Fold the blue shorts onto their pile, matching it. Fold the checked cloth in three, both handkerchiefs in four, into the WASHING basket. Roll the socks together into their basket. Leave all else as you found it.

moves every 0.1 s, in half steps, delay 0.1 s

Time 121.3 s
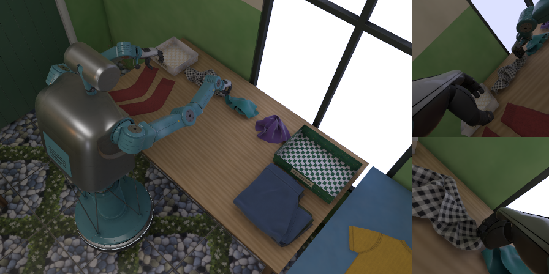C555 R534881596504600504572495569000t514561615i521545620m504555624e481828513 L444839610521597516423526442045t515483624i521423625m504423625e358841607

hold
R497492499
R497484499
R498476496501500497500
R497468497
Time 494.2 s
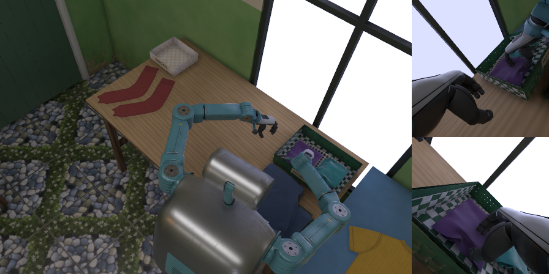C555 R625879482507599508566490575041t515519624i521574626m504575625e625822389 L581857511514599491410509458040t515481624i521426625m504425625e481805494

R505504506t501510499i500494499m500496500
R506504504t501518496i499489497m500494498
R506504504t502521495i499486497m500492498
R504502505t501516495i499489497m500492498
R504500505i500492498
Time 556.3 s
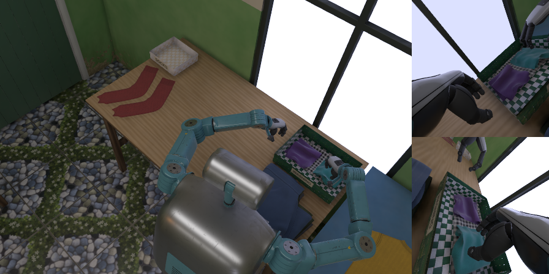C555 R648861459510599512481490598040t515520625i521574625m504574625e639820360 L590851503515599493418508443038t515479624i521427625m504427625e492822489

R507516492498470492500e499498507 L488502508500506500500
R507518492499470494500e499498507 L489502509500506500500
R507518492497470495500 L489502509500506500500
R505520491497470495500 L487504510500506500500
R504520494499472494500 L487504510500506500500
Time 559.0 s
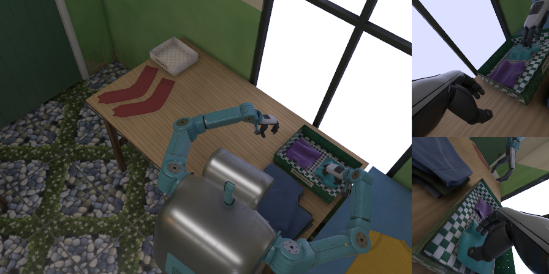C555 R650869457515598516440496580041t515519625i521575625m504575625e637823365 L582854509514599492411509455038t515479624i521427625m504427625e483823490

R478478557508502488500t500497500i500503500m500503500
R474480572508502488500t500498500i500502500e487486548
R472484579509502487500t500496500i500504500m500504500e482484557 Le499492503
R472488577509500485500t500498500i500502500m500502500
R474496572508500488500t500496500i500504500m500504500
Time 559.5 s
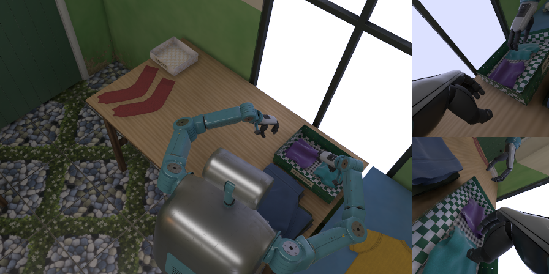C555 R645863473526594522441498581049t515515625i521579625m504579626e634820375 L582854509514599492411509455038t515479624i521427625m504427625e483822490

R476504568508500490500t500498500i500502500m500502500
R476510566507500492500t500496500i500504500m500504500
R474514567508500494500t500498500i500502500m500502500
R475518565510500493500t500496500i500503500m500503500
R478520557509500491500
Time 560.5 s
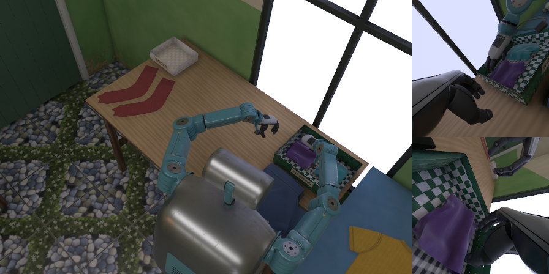C555 R635870501539586533440496580064t515508625i521587626m504587625e616822399 L582854509514599492411509455038t515479624i521427625m504427625e483822490

R500524500
R500522500
R500522500
R500518500
R500514500
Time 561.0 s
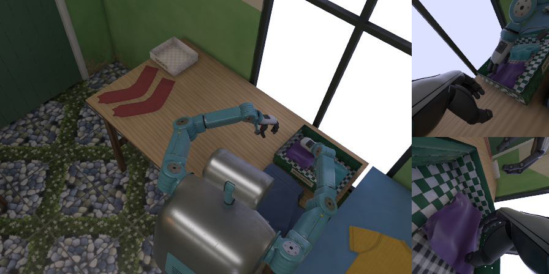C555 R635876501539586533440496580064t515507625i521587626m504587625e614824400 L582854509514599492411509455038t515479624i521427625m504427625e483822490

hold
hold
R500500500
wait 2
R497500497499500503500
R495498494495500504500
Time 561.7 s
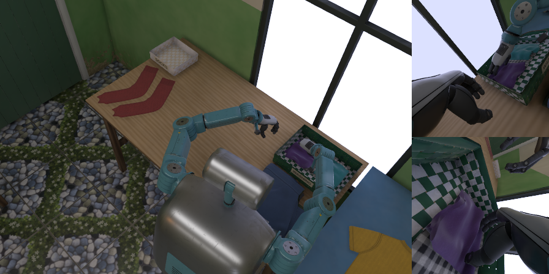C555 R635878501538586533440495580064t515507625i521587626m504587625e614825400 L582854509514599492411509455038t515479624i521427625m504427625e483822490

R493498490494500507500
R491496489493500508500
R488498488492500510500
R488496488492500510500
R487498486493498510500
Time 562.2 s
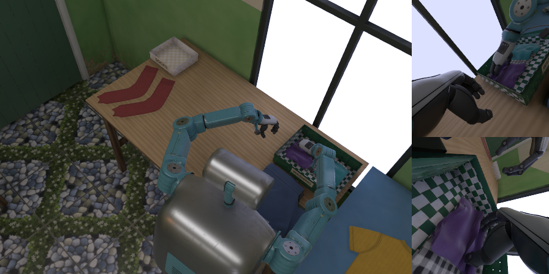C555 R632877498531591527441496580064t515507625i521587626m504587625e615824399 L582854509514599492411509455038t515479624i521427625m504427625e483822490

R486498484493498510500
R486500484493500508500
R487498486493500508500
R491494484493504508500
R493488485494510507500
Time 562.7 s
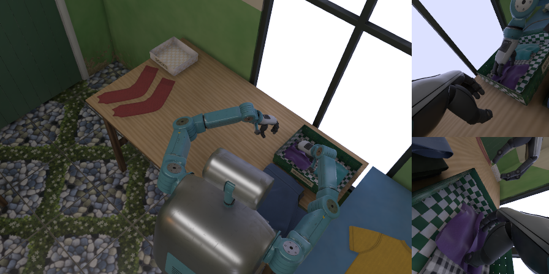C555 R628876494524595521441497581065t515507625i521587625m504587625e617824397 L582854509514599492411509455038t515479624i521427625m504427625e483822490

R498478481496514506500e530490475
R503468479496516506500
R506464475497516508500
R506464475499518507500
R506466475502522508500
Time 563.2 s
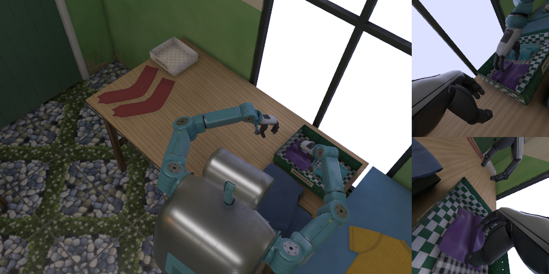C555 R629869488522596515454496589065t515507625i521587625m504587625e625821389 L582854509514599492411509455038t515479624i521427625m504427625e483822491

R506468475504524509500
R508470474504526509500
R508470474504526509500
R507470472504526509500
R508470470503526507500
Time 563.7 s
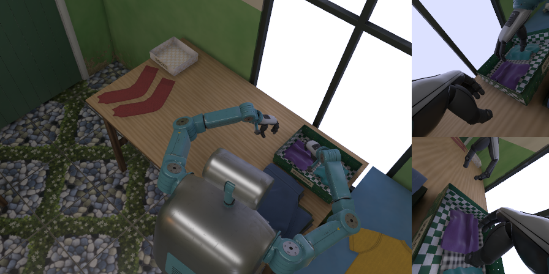C555 R630861481518597515474490596065t515507625i521587625m504587625e631820381 L582854509514599492411509455038t515479624i521427625m504427625e483822491

R511472471503524507500
R510474473503522507500
R508480479503518505500
R504484485504512505500
R503492492502506504500
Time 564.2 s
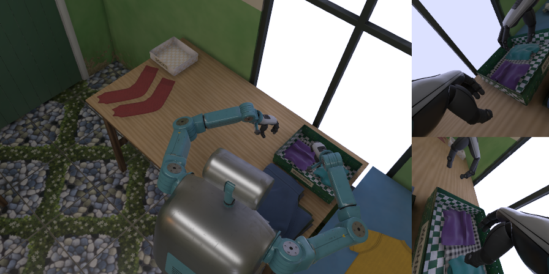C555 R632854474515598515495485599065t515507625i521587625m504587625e635819372 L582854509514599492411509455038t515479624i521427625m504427625e483822491

hold
hold
hold
R501500506500496496500
R501502513501490493500
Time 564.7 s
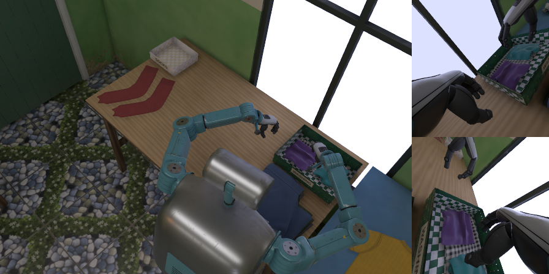C555 R633854474515598515495485599065t515507625i521587625m504587625e635819372 L582854509514599492411509455038t515479624i521427625m504427625e483822491

R501506522500484491500
R501510526499480487500
R501512530500476485500
R501516535500476485500
R502520534500476487500
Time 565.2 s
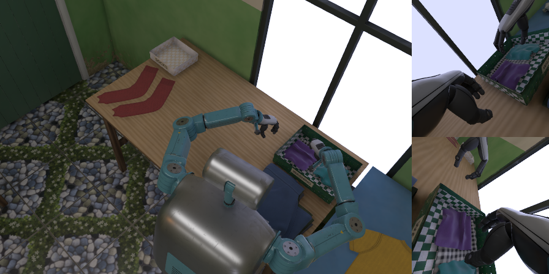C555 R633856482523596518475488596065t515507625i521587625m504587625e632819379 L582854509514599492411509455038t515479624i521427625m504427625e483822491

R501522535500474485500
R502522537501474484500
R500524538501474484500
R501528539501476484500
R500532544503478483500
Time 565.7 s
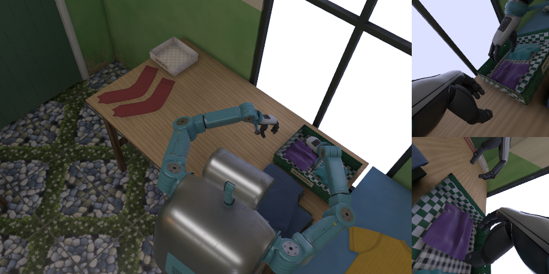C555 R634862491530592524454492588065t515507625i521587625m504587625e628819387 L582854509514599492411509455038t515479624i521427625m504427625e483822491

R499536547506480484500
R498540543506480484500
R498540529505484487500
R500538513505488491500
R502534504504494494500
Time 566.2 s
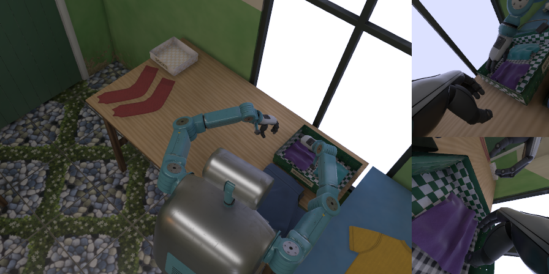C555 R634873501536587534438495578065t515507625i521587625m504587625e615823399 L582854509514599492411509455038t515479624i521427625m504427625e483822491

R501530502
R500526500
R500518500
R501510502502500499500
R502504504503500497500
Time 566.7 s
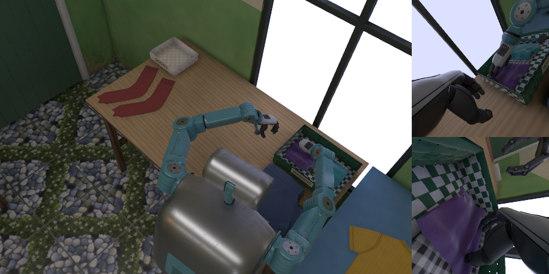C555 R634879501538585536437495578065t515507625i521587625m504587625e613825400 L582854509514599492411509455038t515479624i521427625m504427625e483822491

R505502506504500494500
R509500509504500494500
R512500512505500496500
R513500514505502496500
R510500513505502496500
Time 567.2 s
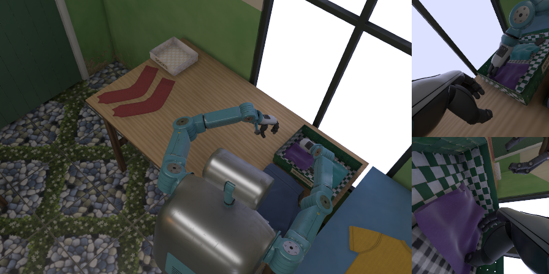C555 R636879504541583539437495578065t515507625i521587625m504587625e611825402 L582854509514599492411509455038t515479624i521427625m504427625e483822491

R508500507503500497500
R506500504
hold
hold
hold
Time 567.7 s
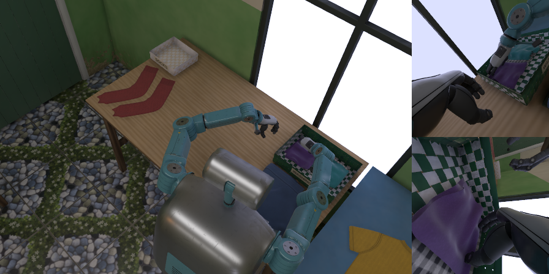C555 R638878505543581540437495578065t515507625i521587625m504587625e607823406 L582854509514599492411509455038t515479624i521427625m504427625e483822491

R500494500 L499498498
R500486500 L497494497
R499478498 L493490499502498499500
R498472496 L492486497
R497468497 L489486496502498499500
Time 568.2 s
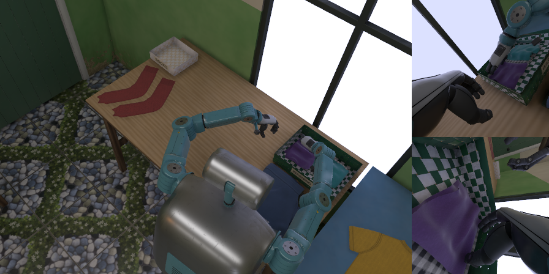C555 R637874505543581540437495578065t515507625i521587625m504587625e611823403 L581852508515599493411510455038t515479624i521427625m504427625e482821491

R497464497501502502500e529486482 L487486495502498499500
R497464495500510509500i500499500m500499500 L487486495502498499500
R499466487500518515500t500501500i500498500m500498500 L489486494503496501500
R498468481502522519500t501504500 L489488496504496500500
R500466476502524519500t500502500m500498500 L489488496504496500500
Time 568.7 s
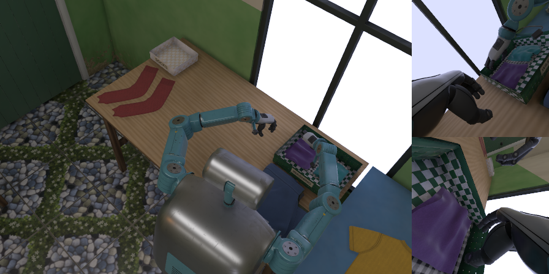C555 R637865502540585536447489584062t515508625i521585625m504585625e619820396 L578848507515599496413511452038t515479624i521427625m504427625e479820492

R500466471500524520500t500504500i500497500 L489488494
R499468465500524520500t500508500i500494500m500496500 L489486494502496499500
R499470461500524520500t500501500i500499500m500499500 L487488495503496501500
R500470458500522520500t500506500i500496500m500497500 L487488495504496500500
R500470458500522520500t500497500i500501500m500499500 L486488493
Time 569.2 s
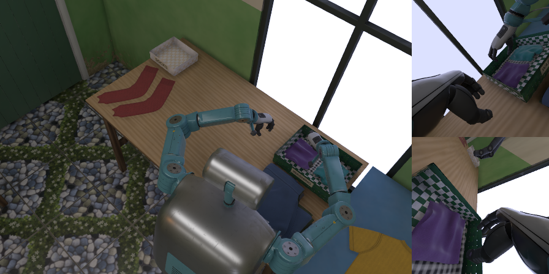C555 R636857494533590529467482593054t515514625i521581626m504583626e627818388 L575845506515599499414513450038t515479624i521427625m504427625e476820492

R500470456500524520500t500499500i500499500 L484488494502496499500
R498470457502524519500i500501500 L484488494503496501500
R496470458501524517500 L483486492503496501500
R495470456500526515500t500504500i500497500m500498500 L481486493503496501500
R494470454502526514500t500502500i500498500m500497500 L480486494504496500500
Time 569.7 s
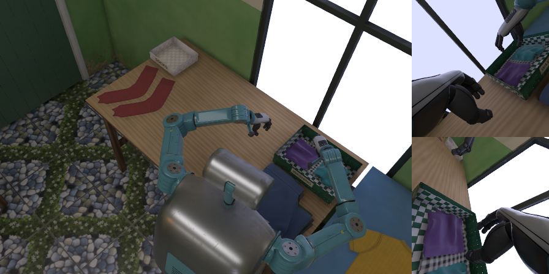C555 R635849481523595523494477597053t515513625i521581626m504581626e635818375 L570841504515599502416514447038t515479624i521427625m504427625e472818492

R493472451501526513500t500504500i500497500m500498500 L479486492504496500500
R494472448501526513500t501510499i500493499m500496499 L478486490503496501500t501501500i500499500
R493472446500528513500t500502500i500498500m500499500 L475486489503496501500
R491472442500528513500t500506499i500495499m500496499e514488463 L475486489503496501500
R488472441501526513500t500498500i500501500m500500501 L473486490503494501500
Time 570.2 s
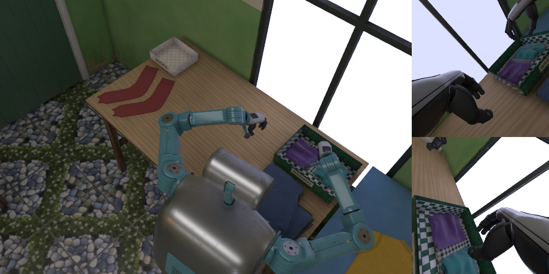C555 R633841466517597520521477595042t515520624i521575625m504578625e639817365 L564838502515599506418516444039t515480624i521426625m504427625e467817493

R489472439501526513500t500499500i500500501m500498500 L473486488504494500500t500501500m500499500
R490476441500526513500i500501500m500498500 L473486490504496500500
R490478445501522511500i500499500 L473488490503496501500
R491482456500518509500 L479490492
R493486466499514507500 L484494494501498502500
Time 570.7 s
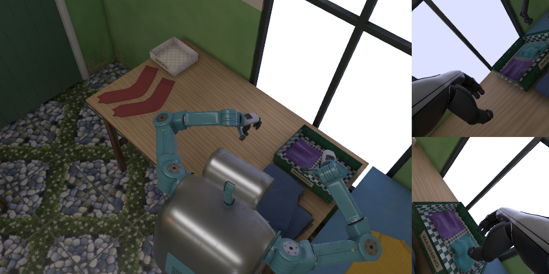C555 R630835452511598519543478587040t515519624i521574625m504575625e641815356 L557834499515598510421518442040t515481624i521426625m504426625e462815492

R496492482
hold
L500500500
hold
R500500500
hold
R500496500 L500496500
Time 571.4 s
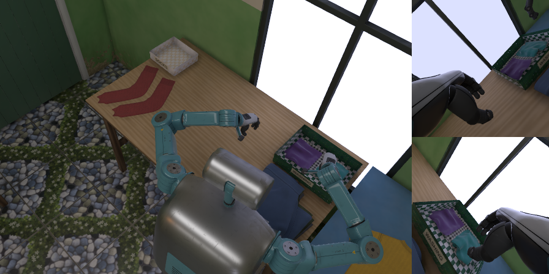C555 R630834449510598518546479586040t515519624i521574625m504575625e641814355 L556834499514598510421517441040t515481624i521426625m504426625e462815492

R499482498e493500503 L499482498e504496494
R499464498502500499500e485496505 L499464498502500499500e505490487
R499450498e481486507 L499450498e508480483
R499446498e480478509 L499444498e511476486
R500450500e482474508 L500448500e509474487
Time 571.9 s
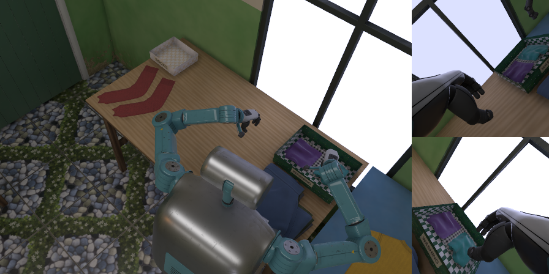C555 R630825449510598519546478586040t515519624i521574625m504575625e639813356 L556825498514598511421518441040t515481624i521426625m504426625e463812490

R501458502e485474505 L501458502e505472487
R500460500e485474505 L500462500e505472487
R500462500e484474503 L500464500e503472488
R501462502e485474505 L500462500e505474487
R501464502e483478506 L501462502e507476486
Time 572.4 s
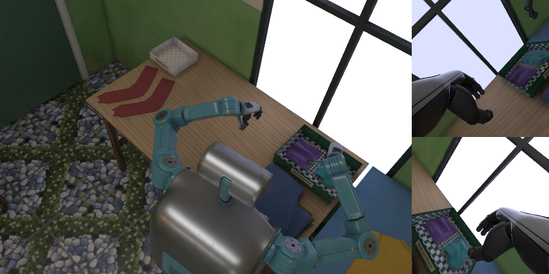C555 R630812449510598519546479586040t515519624i521574625m504575625e633804357 L556812498514598511421518441040t515481624i521426625m504426625e465803486

R500472500e480482505 L501472502e506480484
R500486500498500501500e482492504 L503486501e506492484
Re488502503 L501498502498500501500e505502491
R501502502
L500500500500500500500
